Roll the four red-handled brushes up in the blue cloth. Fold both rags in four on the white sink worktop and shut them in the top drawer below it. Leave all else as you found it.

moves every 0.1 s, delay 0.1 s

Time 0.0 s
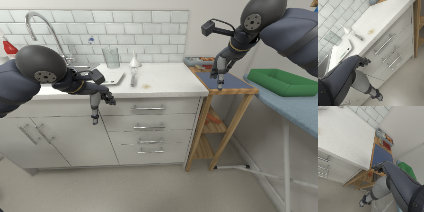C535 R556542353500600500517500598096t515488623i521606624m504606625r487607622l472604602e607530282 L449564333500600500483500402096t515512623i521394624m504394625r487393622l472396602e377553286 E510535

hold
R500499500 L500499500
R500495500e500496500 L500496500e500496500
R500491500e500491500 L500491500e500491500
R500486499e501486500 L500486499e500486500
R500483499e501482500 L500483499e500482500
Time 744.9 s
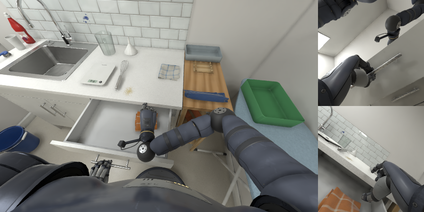C555 R483626329498567574498426567049t515503625i515591626m507543574r490540566l479539559e560592298 L439654271515521597496598479000t517458623i522449624m507453624r488448621l473442609e386603225 E509554

R501499499499497499500t500511500i500489500
R501500498498494499500t500511500i500489500e513500499
R502500498498492499500t501500500i500499500 Li498519490
R502500497498492499500t501507499i501493499m500500499r500500499l500500499e517502497 Lt504464478
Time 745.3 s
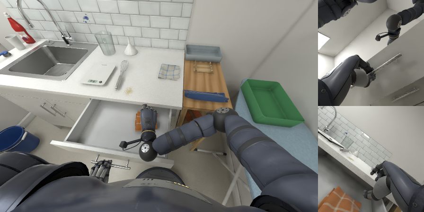C555 R483627328495569572494427569034t515513625i515580626m507543574r490540566l479539559e562592298 L439654271515521597496598479000t517458623i521449625m507453624r488448621l473442609e386603225 E509554

R501499497498491499500t500502500i500497500m500500501r499500500l501500500e519504495
R501500497497491498500t500503500e521505494
R502500497497490498500t500504500i500495500m499500500e522504493
R502500497497490499500t500501500i500500499m499500500e523503493
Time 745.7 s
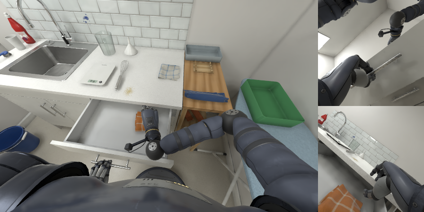C555 R484627327486572568481431570029t515516624i515576626m506543574r490540566l479539559e572593296 L439654271515521597496598479000t516458623i521449624m507453624r488448621l473442609e386603225 E509554

R502500497497489499500i500501500r501500500
R501500497496488498500
R501501497496487497500
R501501497496487498500
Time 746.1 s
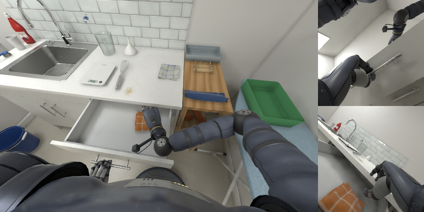C555 R484627326479576562469435569029t515516624i515578625m506543574r490540566l479539559e579591296 L439654271515521597496598479000t516458623i521449624m507453624r488448621l473442609e386603225 E509554

R502501498496487498500
R501502498496487498500e515480504
R498507501496487498500
R496511504496487498500
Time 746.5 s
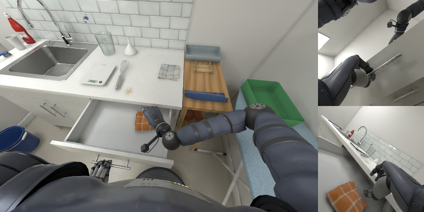C555 R483628325470580552454440565029t515516624i515578625m506543574r491540566l479539559e586584297 L439654271515521597496598479000t516458623i521449624m507453624r488448621l473442609e386603225 E509554

R495512506496487498500
R496512506496488498500
R496512506496488498500
R495512505497489498500e499489505
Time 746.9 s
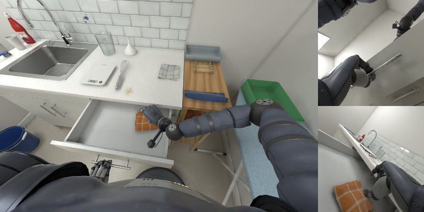C555 R481634328464584541440446559029t515516624i515578625m506543574r491540566l479539559e589579298 L439654271515521597496598479000t516458623i521449624m507453624r488448621l473442609e386603225 E509554

R495510505497490498500e497491505
R495509505497491498500e497493504
R497509505497491499500e497497502
R497509504498492499500
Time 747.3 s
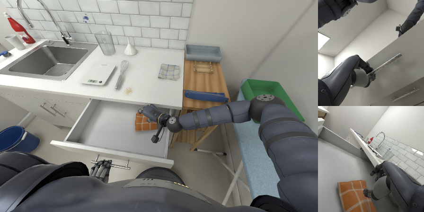C555 R479639330461587532430450551029t515516624i515578625m506543574r491540566l479539559e588575300 L439654271515521597496598479000t516458623i521449624m507453624r488448621l473442609e386603225 E509554

R497508503498493499500
R497507503498493499500
R498503502
hold
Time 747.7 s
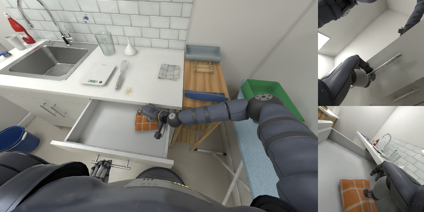C555 R477643331460588525424453545029t515516624i515578625m506543574r491540566l479539559e586575300 L439654271515521597496598479000t516458623i521449624m507453624r488448621l473442609e386603225 E509554

R500499499500500500500
hold
R500500499
R498501497501498500500 Li499518491r500503499l500503499
R496502496503495500500
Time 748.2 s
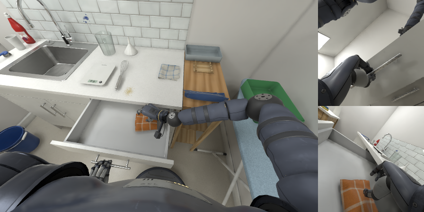C555 R477643331460588524424453545029t515516624i515578625m506543574r491540566l479539559e586575301 L439654271515521597496598479000t516458623i521449624m507453624r488448621l473442609e386603225 E509554

R495502496504494500500
R495502496504493500500
R494503495505492500500
R493504494505492500500
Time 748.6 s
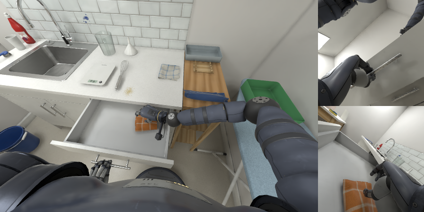C555 R474644330457587525420451535029t515516624i515578625m506543574r491540566l479539559e586578300 L439654271515521597496598479000t516458623i520449624m507453624r488448621l473442609e386603225 E509554

R492504494505491500500
R492503494506491500500
R492505494506491500500
R492506496505492500500 Li499520489r501504498
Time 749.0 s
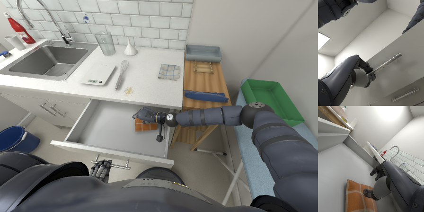C555 R471646327454585527416449520029t515516624i515578625m506543574r491540566l479539559e585583298 L439654271515521597496598479000t516458623i520449624m507453624r488448621l473442609e386603225 E509554

R492509498503494500500 Li499520490
R492511500502497500500
R493513501
R494512502
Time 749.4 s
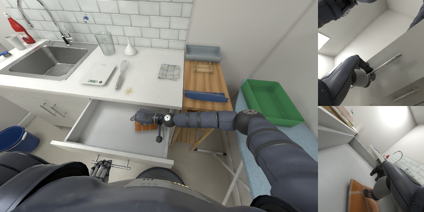C555 R467650327452584527415448511029t515516624i515578625m506543574r491540566l479539559e582590295 L439654271515521597496598479000t516458623i521449624m507453624r488449621l473442609e386603225 E509554

R497507501
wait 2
R501500499
hold
R500500499
R500500499
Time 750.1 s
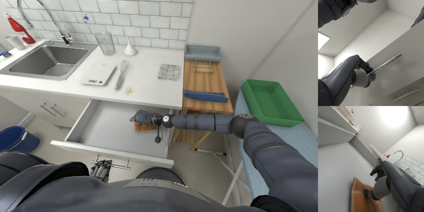C555 R466653328452584527415448511029t515516624i515578625m506543574r491540566l479539559e580594293 L439654271515521597496598479000t516458623i521449624m507453624r488449621l473442609e386603225 E509554

R500501499
hold
hold
R500500499
R500501499
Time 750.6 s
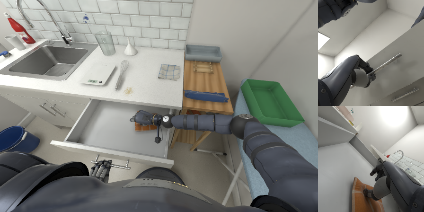C555 R466653328452584527415448511029t515516624i515578625m506543574r491540566l479539559e580595293 L439654271515521597496598479000t516458623i521449624m507453624r488449621l473442609e386603225 E509554

hold
hold
R501500500
hold
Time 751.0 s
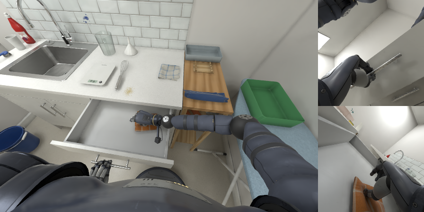C555 R466654328452584527415448511029t515516624i515578625m506543574r491540566l479539559e580595293 L439654271515521597496598479000t516458623i521449624m507453624r488449621l473442609e386603225 E509554

hold
R500500499
hold
R497499499 Ll502503499
R492499499
R489499499
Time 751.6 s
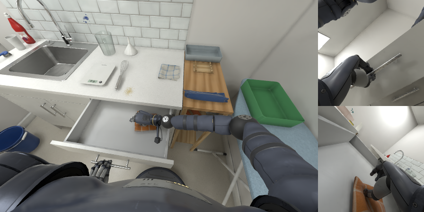C555 R465654328452584527415448511029t515516624i515578625m506543574r491540566l479539559e579595293 L439654271515521597496598479000t516458623i521449624m507453623r488449621l474442609e386603225 E509554

R488500499 Ll501502499
R487500500
R486500500
R485499499 Ll500501500
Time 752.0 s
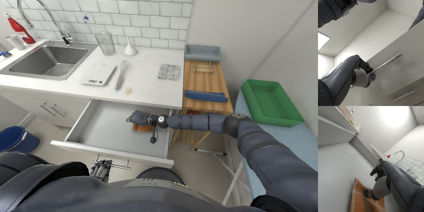C555 R459654328452584527415448511029t515516624i515578625m506543574r491540566l479539559e573595294 L439654271515521597496598479000t516458623i521449624m507453623r488449621l474442609e386603225 E509554

R484499499
R482499499
R481499499
R481499499
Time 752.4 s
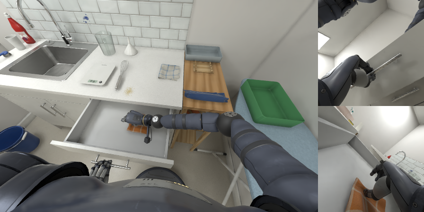C555 R452654327452584527415448511029t515516624i515578625m506543574r491540566l479539559e568595296 L439654271515521597496598479000t516458623i521449625m507453624r488449621l473442609e386603225 E509554

R480499499
R479499499
R479500499
R480500499
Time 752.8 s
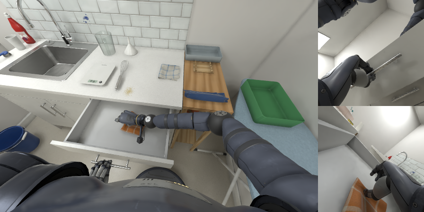C555 R443654327452584527415448511029t515516624i515578625m506543574r491540566l479539559e559595297 L439654271515521597496598479000t516458623i521449625m507453624r488449621l473442609e386603225 E509554

R481499499
R482499499
R482499499
R483499499
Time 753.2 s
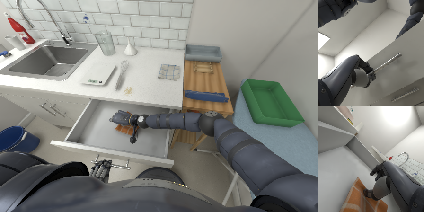C555 R434654327452584527415448511029t515516624i515578625m506543574r491540566l479539559e549595296 L439654271515521597496598479000t516458623i521449625m507453624r488449621l473442609e386603225 E509554

R485499499
R486499500
R487499500
R488499499
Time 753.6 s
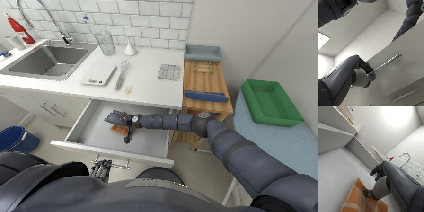C555 R428654327452584527415448511029t515516624i515578625m506543574r491540566l479539559e543595295 L439654271515521597496598479000t516458623i521449625m507453624r488449621l473442609e386603225 E509554

R489500499
R492499499
R496499499
hold
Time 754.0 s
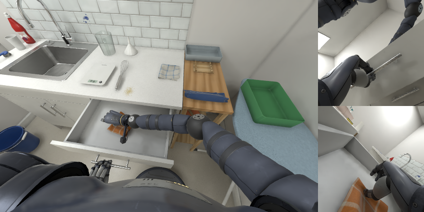C555 R424654327452584527415448511029t515516624i515578625m506543574r491540566l479539559e539596293 L439654271515521597496598479000t516458623i521449625m507453624r488449621l473442609e386603225 E509554

hold
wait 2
R502493500
R502487499
R503483499 Lt505464478i498520489
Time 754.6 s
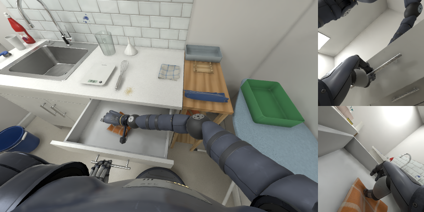C555 R424653327452584527415448511029t515516624i515578625m506543574r491540566l479539559e539595294 L439654271515521597496598479000t516458623i521449625m507453624r488449621l473442609e386604225 E509554

R504483499
R508486500e511492507
R512490499500499501500
R519495499
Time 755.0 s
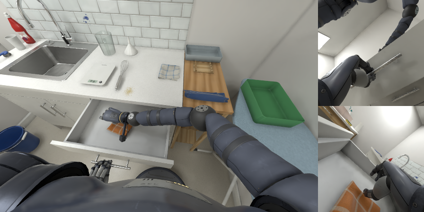C555 R426647327452584527415448511029t515516624i515578625m506543574r491540566l479539559e542588299 L439654271515521597496598479000t517458623i522450624m507453624r488449621l474442609e386604225 E509554

R524499500500500502500
R526500500499500502500
R527501499499500502500
R527500500
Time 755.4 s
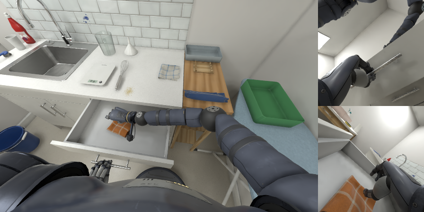C555 R436646327450583526416446511029t515516624i515578625m506543574r491540566l479539559e555591299 L439654271515521597496598479000t517458623i522450624m507453623r488449621l474442609e386604225 E509554

R528501500500499502500
R527501500500499502500
R526501499
R524500500500500501500
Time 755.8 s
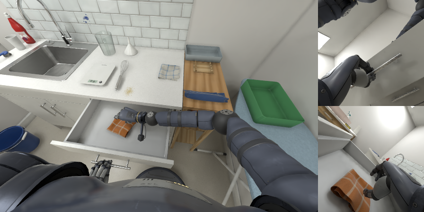C555 R448646328448582525418444511029t515516624i515578625m506543574r491540566l479539559e567594296 L439654271515521597496598479000t517458623i522450624m507453623r488449621l474442609e386604225 E509554

R522500500500500502500
R520501499
R518501500499500501500
R517500500
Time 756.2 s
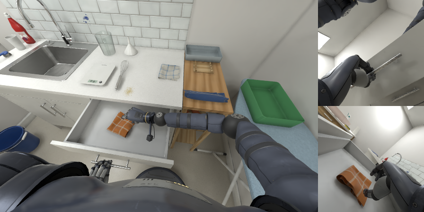C555 R456646328447581526419443511029t515516624i515578625m506543574r491540566l479539559e574596294 L439654271515521597496598479000t517458623i522450624m507453623r488449621l474442609e386604225 E509554

R515500499500499501500 Lt506464479i497520489l500502499
R509500499
hold
hold
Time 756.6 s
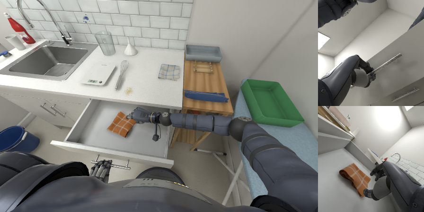C555 R462647328445580525419442511029t515516624i515578625m506543574r491540566l479539559e579597291 L438654271515521597496598479000t517458623i521450624m507453623r488449621l473442608e386604225 E509554

hold
hold
R504491499500503500500t500495500i500505500
R507482498499506501500
R508478498499507501500
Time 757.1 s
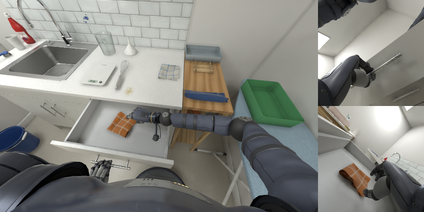C555 R462646328446580525419442512031t515515624i515579626m506543574r491540566l479539559e580596292 L439654271515521597496598479000t517458623i521450624m507453623r488449621l473442608e386604225 E509554

R508478498499506501500
R508477498499506500500
R508476498500507500500
R508476498500507501500
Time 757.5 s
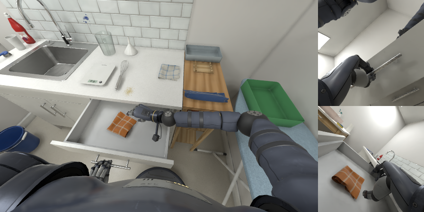C555 R466636327448580529422441521036t515511624i515582625m506543574r491540566l479539559e585589294 L439654271515521597496598479000t517458623i521450624m507453623r488449621l473442608e386604225 E509554

R508476498499507501500
R510474500499508501500
R510474502499509501500
R511476508499510501500 Lr500504498l501501500
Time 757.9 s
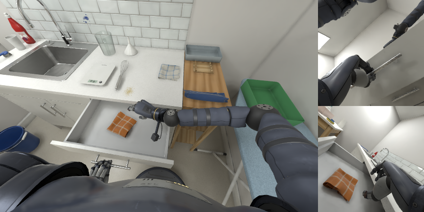C555 R470624328451580535426441532036t515511624i515582625m506543574r491540566l479539559e590581296 L439654271515521597496598479000t517458623i521450624m507453623r488449621l474442608e386604225 E509554

R513477514499510501500
R514478518499511501500
R514478520499512501500
R515477521499513501500
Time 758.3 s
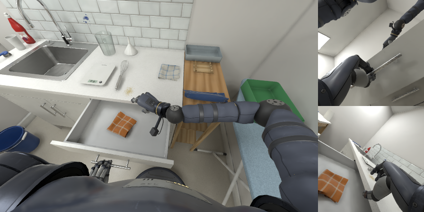C555 R475616333455580540432440542036t515511624i515582625m506543574r491540566l479539559e592577297 L439654271515521597496598479000t517458623i521450624m507453623r488449621l474442609e386604225 E509554

R516477522499513501500
R516479524499513501500
R515482526499512501500
R514488530499510501500e499489504
